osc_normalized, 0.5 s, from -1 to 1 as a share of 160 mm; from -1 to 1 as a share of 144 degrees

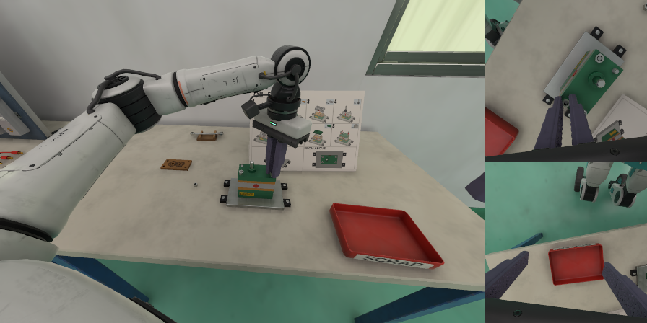R 400 -259 273, 0 1 -100, 0 100 1, 128. L 498 94 124, 0 0 -100, 45 90 0, 12. Base. Head 24 38. Camera 149 35 429, 72 32 -62, 40 -92 0

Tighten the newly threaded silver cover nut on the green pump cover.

[0.000, 0.000, 0.000, 0.000, 0.000, 0.000, -1.00, 0.004, 0.001, -0.001, 0.000, 0.000, 0.084, 0.58, 0.000, 0.000, 0.000, 0.000, 0.000]
